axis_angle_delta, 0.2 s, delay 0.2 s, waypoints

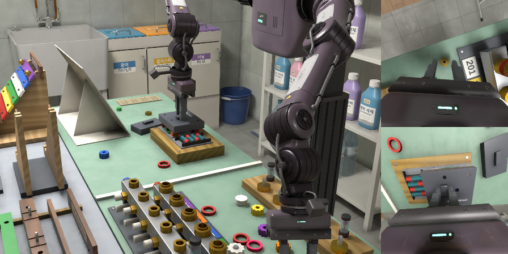R 436 -14 99, 0 0 -100, 2 -100 0, 18. L 509 723 35, 13 32 -94, 93 -37 0, 37. Base. Camera 981 1291 613, -38 -85 -37, -91 40 0

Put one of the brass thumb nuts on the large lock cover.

right position: 0.1 0.2 0.0; gripper: 0.0
left rotation: -0.06 0.17 -0.98 0.6
base: 0.0 0.0 0.0
